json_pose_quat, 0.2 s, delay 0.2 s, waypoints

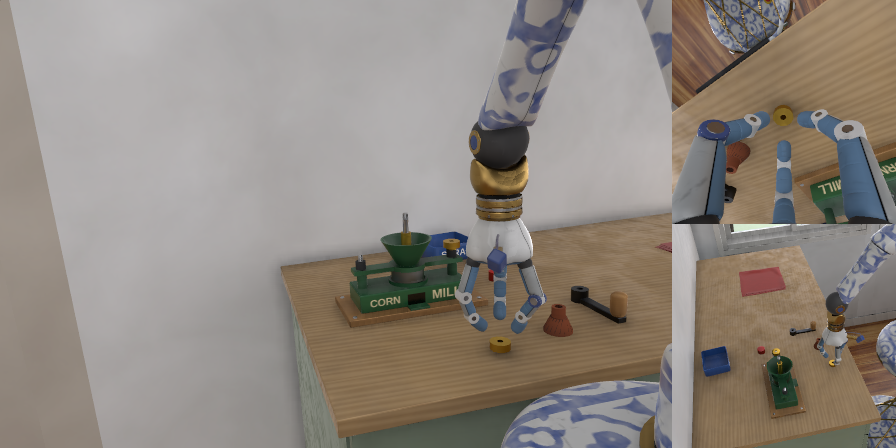R 411 28 52, 0 0 -100, 86 50 0, 37, tips 0 -27 146, 23 13 147, -23 14 147. Base. Camera -213 364 369, 96 -17 -23, -19 -98 -8
{"arm": {"position": [0.411, 0.028, 0.052], "rotation": [0.003, 0.499, 0.867, -0.001], "gripper": 0.037, "thumb": [0.000, -0.027, 0.146], "index": [0.023, 0.013, 0.147], "middle": [-0.023, 0.014, 0.147]}, "base": [0.000, 0.000, 0.000]}

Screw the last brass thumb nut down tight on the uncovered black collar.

{"arm": {"position": [0.412, 0.026, 0.022], "rotation": [0.002, 0.500, 0.866, -0.001], "gripper": 0.038}}
